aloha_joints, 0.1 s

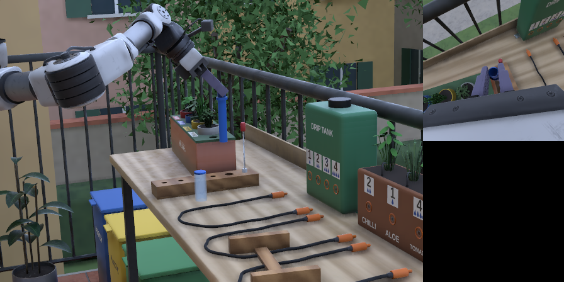R joints 63 95 -72 121 -115 85 66, 782 -39 231, 66 -9 -74, -14 -99 -1, 19. Torso joints 641. Base. Camera 341 -1628 467, 24 95 -21, 96 -26 -5
[1.108, 1.650, -1.262, 2.117, -2.008, 1.483, 1.148, 0.17, 0.641, 0.000, 0.000, 0.000]

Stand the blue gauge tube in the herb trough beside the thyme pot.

[1.034, 1.712, -1.198, 2.095, -1.937, 1.530, 1.160, 0.13, 0.641, 0.000, 0.000, 0.000]
